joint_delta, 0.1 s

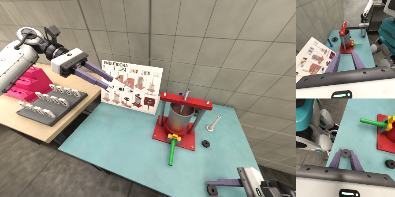R joints 81 107 -130 136 -86 36 -70, 196 -255 23, 10 57 -82, 99 -17 0, 34. L joints 72 51 -49 79 -55 92 -62, 499 182 328, -7 -82 -57, -100 9 0, 45. Torso joints 346. Base. Camera 153 2 561, 73 2 -68, 3 -100 0

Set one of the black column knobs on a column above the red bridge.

R474510558518515523512467 L498499501499499500499500 T501 B500500500
